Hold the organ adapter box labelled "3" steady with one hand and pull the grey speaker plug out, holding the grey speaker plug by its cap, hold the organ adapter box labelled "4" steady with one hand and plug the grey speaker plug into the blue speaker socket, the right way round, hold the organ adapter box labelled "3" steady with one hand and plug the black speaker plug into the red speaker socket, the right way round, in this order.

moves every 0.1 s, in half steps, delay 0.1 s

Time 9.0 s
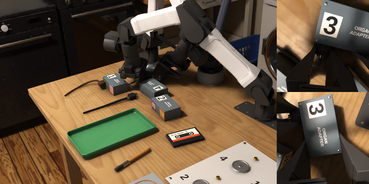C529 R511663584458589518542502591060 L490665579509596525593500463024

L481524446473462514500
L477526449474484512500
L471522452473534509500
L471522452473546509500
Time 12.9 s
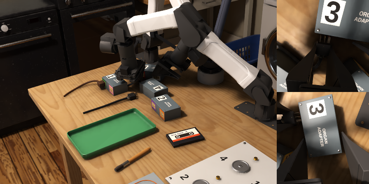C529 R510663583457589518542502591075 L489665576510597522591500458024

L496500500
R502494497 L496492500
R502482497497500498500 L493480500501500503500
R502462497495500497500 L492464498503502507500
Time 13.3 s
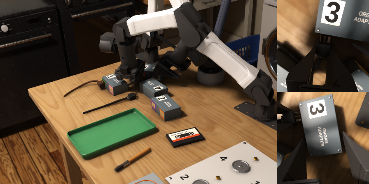C529 R510662583458589517543503590075 L489664576510597522591500458024

R502448501495500497500 L494452491505506508500
R504444505493502496500 L494446480509514508500
R508448510493504493500 L496448465511522509500
R509456515491506492500 L503458453510530511500
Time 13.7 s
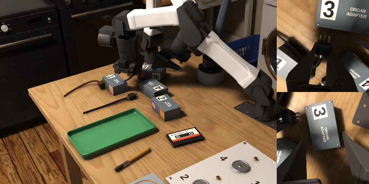C529 R511654583460591513543506590075 L488656573509596526588504453024

R509464520490508489500 L510466445510536511500
R506470520491508488500 L520474444508540510500
R505476519489508487500 L529480445506542509500
R501478517489510487500 L537484447505544508500
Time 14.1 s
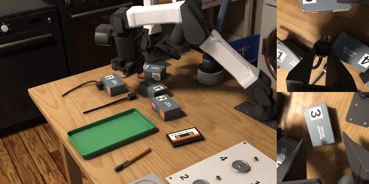C529 R512647586467594509547508588075 L491651564510595529574512434024

R500480516491510485500 L544490452503546507500
R496478514491510485500 L549494455503546507500
R494476513489512484500 L553498455501546505500
R490474508487512483500 L554500458500544504500
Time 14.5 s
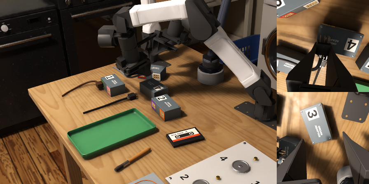C529 R512643588478597503554510583075 L500649554515595527549516414024

R490472505487512483500 L553502460500544504500
R487470499487510483500 L555502461500546504500
R484470495487510483500 L555504461500546504500
R483468494487510483500 L555506461498546503500
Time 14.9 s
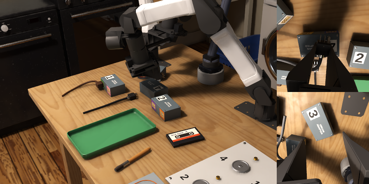C529 R509638588488599495561511578075 L511650546520596521522517404024

R481468493487510483500 L553508462498544503500
R481468493487510483500 L553510467500546504500
R479468492487510483500 L551512470500546504500
R479468492487510483500 L552512473497546505500
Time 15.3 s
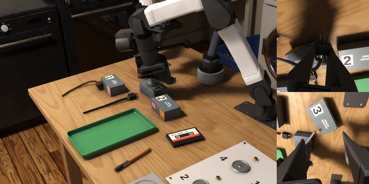C529 R506632587497599488567511573075 L519652540523596515497516401024

R480470490486510484500 L551512475497544505500
R481470489486510484500 L550512476498546503500
R483472490487510483500 L548514480498546503500
R482474487487510483500 L546512482498546503500
